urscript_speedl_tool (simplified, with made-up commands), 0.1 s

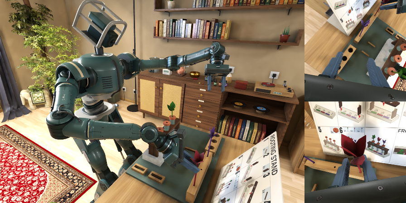R 163 458 478, 80 58 -14, -16 0 -99, 26. L 323 276 810, -7 84 -54, -99 0 13, 54. Base. Camera 616, 1 40 92, 100 -2 0

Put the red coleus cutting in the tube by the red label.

right: speedl(in_tool([0.001, 0.002, 0.028, 0.00, 0.00, 0.00]), a=5)
right: rq_move(194)
left: speedl(in_tool([0.000, 0.000, 0.000, 0.00, 0.00, 0.00]), a=5)
left: rq_move(129)
set_base([0.000, 0.000, 0.00])
